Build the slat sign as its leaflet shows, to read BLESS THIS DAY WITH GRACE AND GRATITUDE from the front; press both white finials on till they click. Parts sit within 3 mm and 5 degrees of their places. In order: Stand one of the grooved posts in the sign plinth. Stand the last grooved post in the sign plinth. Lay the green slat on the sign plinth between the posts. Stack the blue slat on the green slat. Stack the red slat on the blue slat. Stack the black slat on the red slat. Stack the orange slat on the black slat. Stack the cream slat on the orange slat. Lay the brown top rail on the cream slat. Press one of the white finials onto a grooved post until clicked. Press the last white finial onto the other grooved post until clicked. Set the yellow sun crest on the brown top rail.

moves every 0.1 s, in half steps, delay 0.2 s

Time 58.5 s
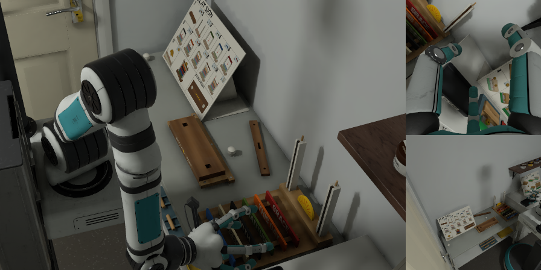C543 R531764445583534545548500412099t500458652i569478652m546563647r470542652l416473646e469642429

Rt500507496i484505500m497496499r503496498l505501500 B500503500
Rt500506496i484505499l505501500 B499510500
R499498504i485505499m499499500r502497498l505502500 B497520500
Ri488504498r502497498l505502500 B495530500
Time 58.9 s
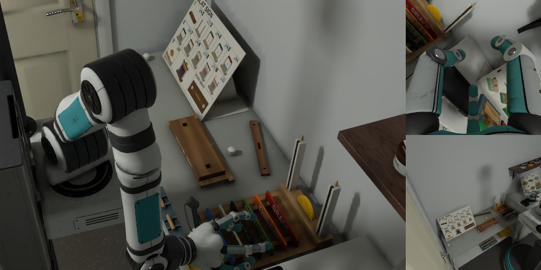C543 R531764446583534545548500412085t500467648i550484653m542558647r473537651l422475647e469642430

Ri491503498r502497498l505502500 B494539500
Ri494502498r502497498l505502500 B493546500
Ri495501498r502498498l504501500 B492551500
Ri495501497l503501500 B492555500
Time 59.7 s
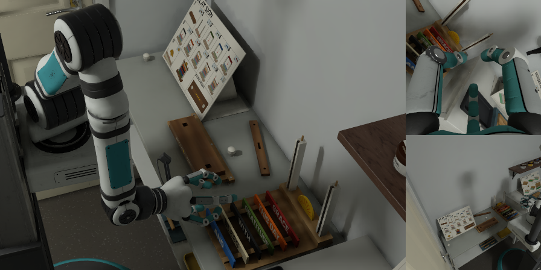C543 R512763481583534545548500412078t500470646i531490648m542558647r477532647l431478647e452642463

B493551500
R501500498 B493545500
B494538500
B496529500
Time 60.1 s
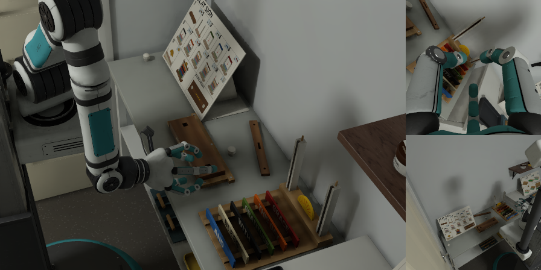C543 R501763503583534545548500412078t500470646i529490646m542558647r477532647l431478647e441642485

B497520500
B498510500
hold
hold
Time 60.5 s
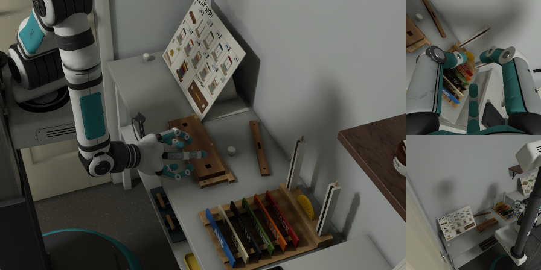C543 R496763514583534545548500412078t500470646i529490646m542558647r477532647l431478647e435642497

hold
hold
hold
hold
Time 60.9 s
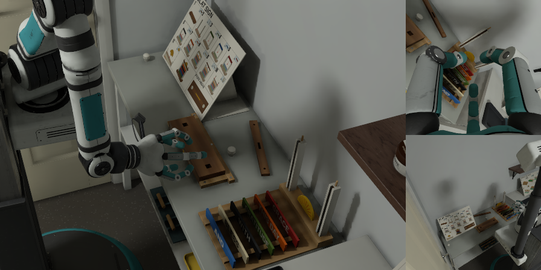C543 R496764513583534545548500412078t500470646i529490646m542558647r477532647l431478647e434642497

hold
hold
R500504500
R500514500e500516500
R499528502e497530503
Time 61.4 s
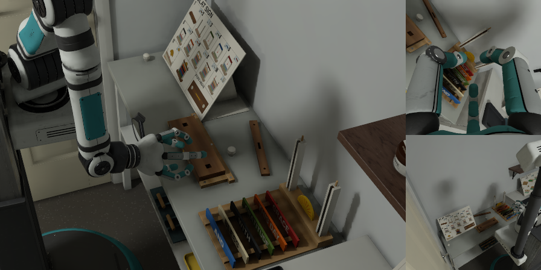C543 R496764513583534545548500412078t500470646i529490646m542558647r477532647l431478647e434642497

R499540502e499540502
R500548500e505548493
R498548499e505548491
R498542499e501542496
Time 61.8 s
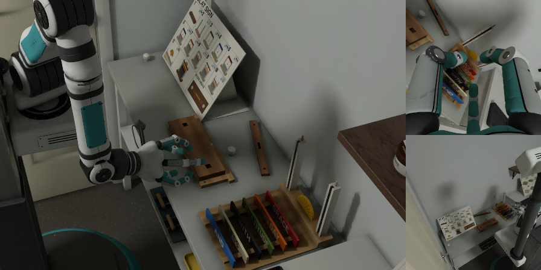C543 R496771513583534545548500412078t500470646i529490646m542558647r477532647l432478647e435648497

R499538502e499538502
R499540502e500540500
R499540502e501542498
R500536500e499538502
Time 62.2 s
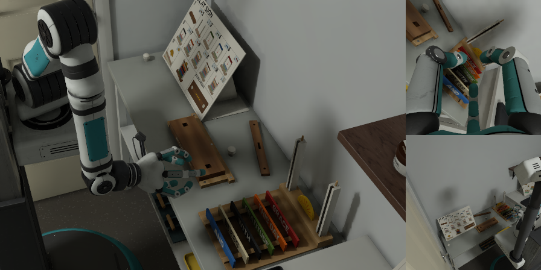C543 R496781513583533545548500412078t500470646i529490646m542558647r477532647l432478647e435658496

R500536500e497538503
R497538501e497538503
R497532501e493534508
R500518500e492522510
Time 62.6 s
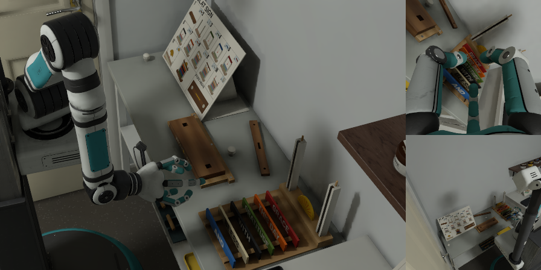C543 R496790513583534545548500412078t500470646i529490646m542558647r477532647l432478647e435667496

hold
hold
hold
hold
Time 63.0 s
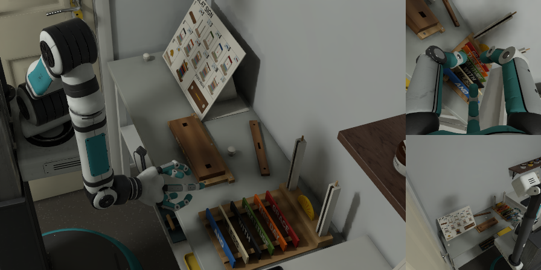C543 R496793513583533545548500412078t500470646i529490646m542558647r477532647l432478647e434672498

hold
R507496505503498503500
R516492508506498507500
R527486513512498513500
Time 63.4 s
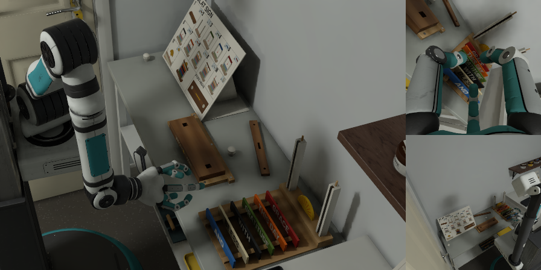C543 R496793513583534545548501412078t500470646i529490646m542558647r477532647l432478647e434672497

R535482515518498520500
R537480516520500525500
R535480515522504528500
R533482515522508528500
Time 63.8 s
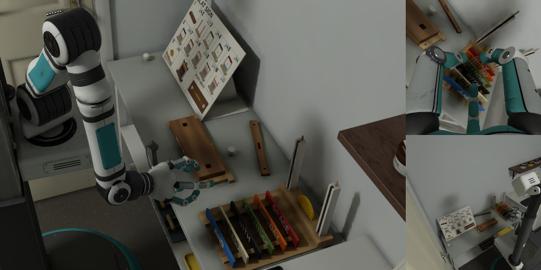C543 R503790516577538550548516414078t500470646i529490646m542558647r477532647l432478647e435669503

R530484511522508528500
R528484511520510527500
R525486512520512527500
R525486512520514527500
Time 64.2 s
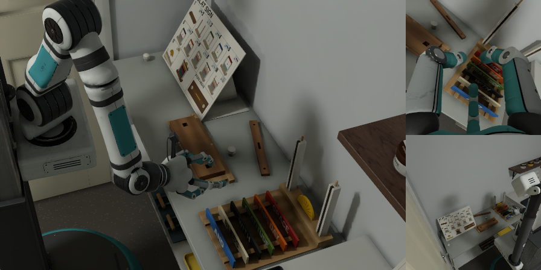C543 R510787519571545554538540416078t500470646i529490646m542558647r477532647l432478647e434666511

R524486511520516527500
R524486511519516524500
R522486509519518524500
R522486510518518526500
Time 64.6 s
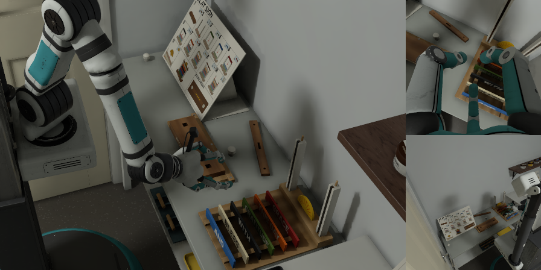C543 R516784522567552553518558421078t500470646i529490646m542558647r477532647l432478647e433663517

R522486510517518523500
R521488508517520523500
R520488510517522523500
R520488510517522523500
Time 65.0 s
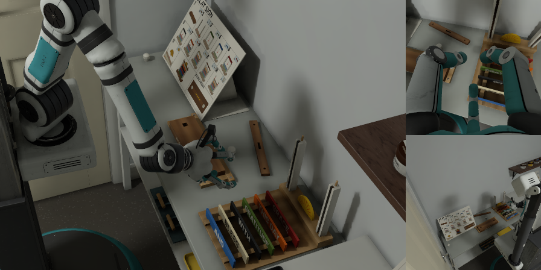C543 R521782524564557551495570429078t500470646i529490646m542558647r477532647l432478647e432662521

R520488510517522522500
R520488510517524522500
R520488510516524521500
R518488509516524521500
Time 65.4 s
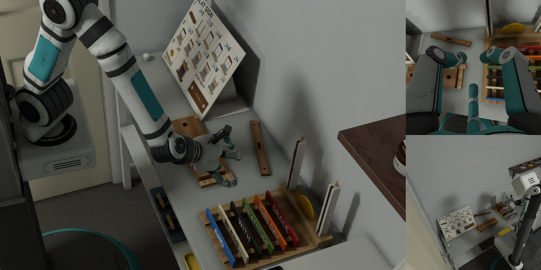C543 R526779526562561549471576441078t500470646i529490646m542558647r477532647l432478647e431661524

R518488509516526519500
R520486510516526519500
R521488508516526519500
R521488508515528516500
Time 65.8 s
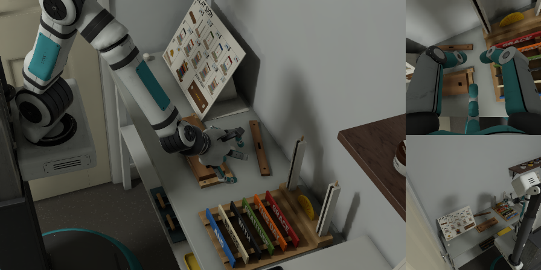C543 R530777528561565544449576459078t500470646i529490646m542558647r477532647l432478647e430660527

R520488510515528516500
R520488510516528515500
R520488510516528515500
R520486510518528515500
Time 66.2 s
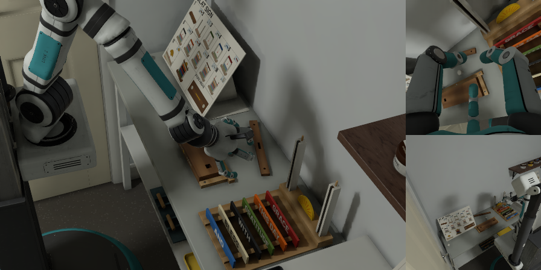C543 R535775530561569540433571480078t500470646i529490646m542558647r477532647l432478647e429660529

R520486510517528513500
R522486510517530513500
R522486510517530513500
R524486511517528511500
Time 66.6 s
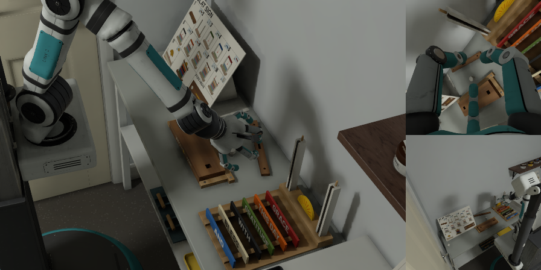C543 R540772533562570535424564505078t500470646i529490646m542558647r477532647l432478647e429659531

R525486512518530509500
R525486512518530509500
R527484513518530509500
R529484513519530507500
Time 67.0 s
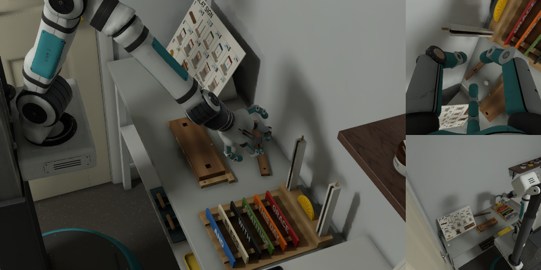C543 R546770535563571531423555532078t500470646i529490646m542558647r477532647l432478647e430659532

R531484514519528505500
R531492514515522506500
R531500514511516504500
R526508510
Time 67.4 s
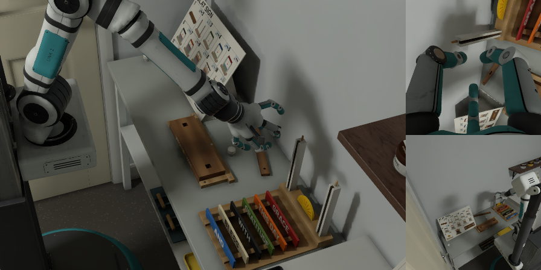C543 R553767538565571527429545555078t500470646i529490646m542558647r477532647l432478647e432660534

R521512508
R509506504500502500500
R502500501
hold
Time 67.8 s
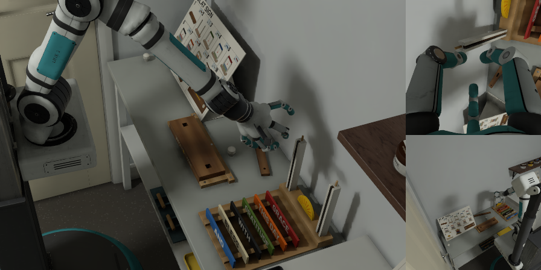C543 R559769541566571526432541560078t500470646i529490646m542558647r477532647l432478647e437662534

hold
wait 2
R497496497
hold
R496498499
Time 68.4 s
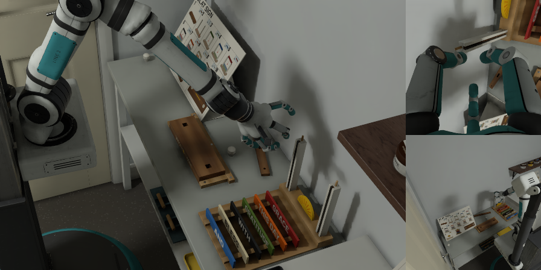C543 R559769541566571525432541561078t500470646i529490646m542558647r477532647l432478647e438662534

hold
hold
R506506500
R519516501501498498500
R537530503
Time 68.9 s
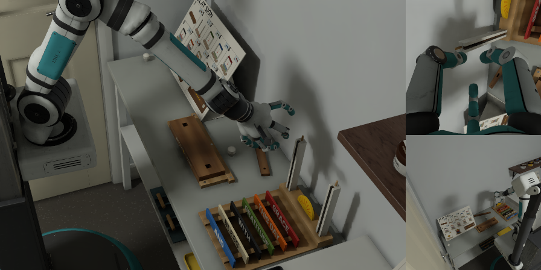C543 R559769540566571525432541561078t500470646i529490646m542558647r477532647l432478647e437662534

R552542505500498500500
R551544507500496500500
R545538506
R535532509
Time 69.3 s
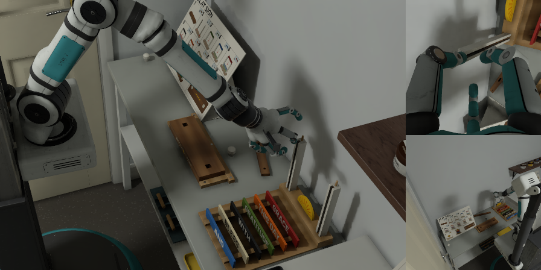C543 R567776541565571526431541560078t500470646i529490646m542558647r477532647l432478647e447667534

R528528511
R522522509
R517518506
R507510505
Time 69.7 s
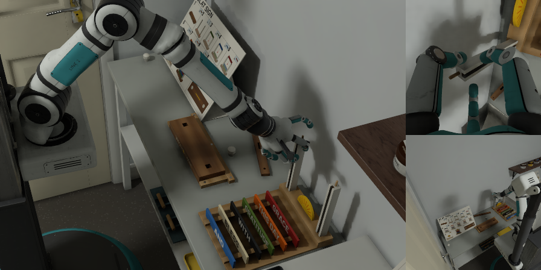C543 R575784543565571527430541559078t500470646i529490646m542558647r477532647l432478647e457674534

hold
R498496499
hold
hold
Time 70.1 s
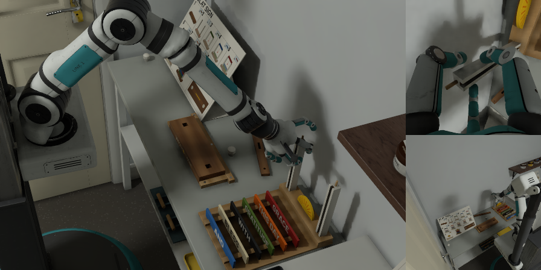C543 R578787545565571527431541559078t500470646i529490646m542558647r477532647l432478647e460676534

hold
Rt500511501i494502501r504495502
hold
Rt500510500i494502501r504495502
Ri493503500r504493500
Ri493502499r505492499
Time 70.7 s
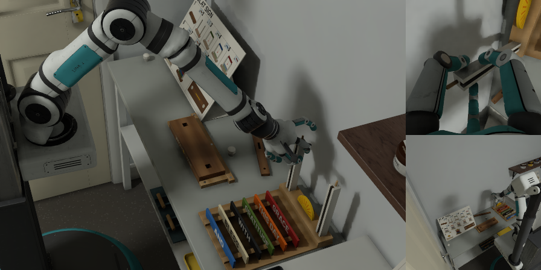C543 R578787544565571527431542559069t500479648i525492647m542558647r480528648l432478647e460676534

Rr506492499
Ri497501499r505493498
hold
Rr502497499
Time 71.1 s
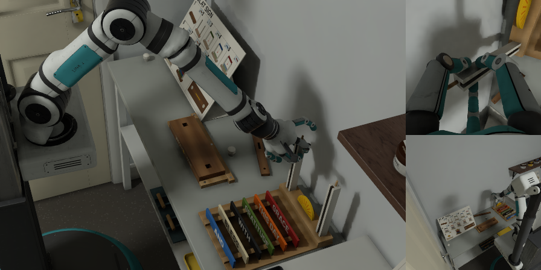C543 R578787544565571527431542559061t500481647i518494647m542558647r485520648l432478647e460676534

Rt500501500r503495499
Rt500502499i499501500r504493498
Rr505492497
R498496499t500503498i498502499r506492495
R498484499i497503498
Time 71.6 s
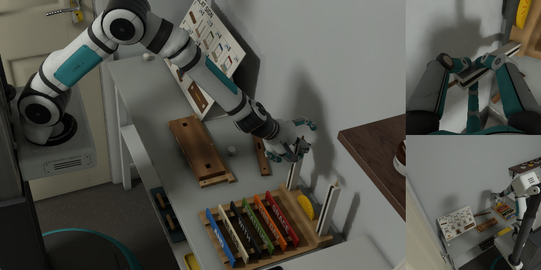C543 R578787544565571527431542559059t500481647i518494647m542558647r487517648l432478647e460676534

R500470500t500504498i496504498r505493495
R498456499t500505498i496504497
R496450500
R492462503500498500500
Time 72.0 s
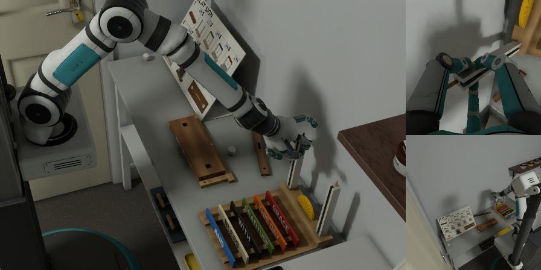C543 R578782544565571527431542559058t500481646i518494647m542558647r488517647l432478647e458675534

R488482510500496500500
R470492523499490502500
R451494539499482504500
R433494553499474504500
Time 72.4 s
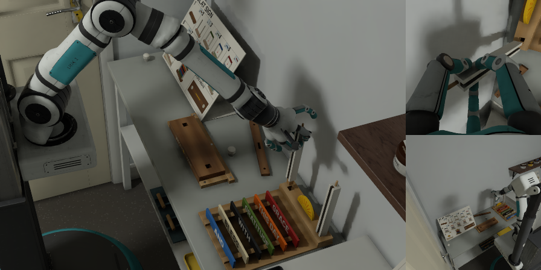C543 R576776546564571529429541557058t500483646i517495646m542558647r488518647l432478647e454672535

R424494559496468505500
R424494559496464505500
R429496558499462504500
R433496553499462502500
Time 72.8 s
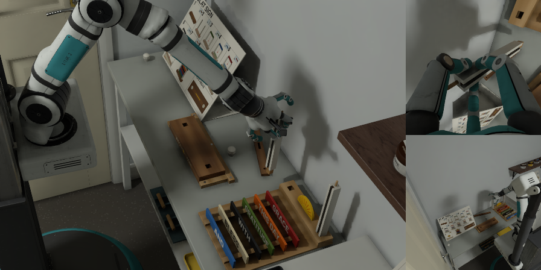C543 R561775559555574539418540540058t500483646i517495646m542558647r488518647l432478647e447667537

R436496550499462502500
R438494549499462502500
R439494547499462502500
R442494546500462500500
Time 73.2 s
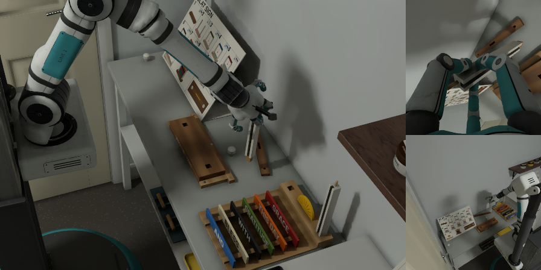C543 R546775571541575552409540514058t500483646i517495646m542558647r488518647l432478647e441664538

R442496546502462501500
R444496545502464501500
R444496545502464501500
R444496545502462501500
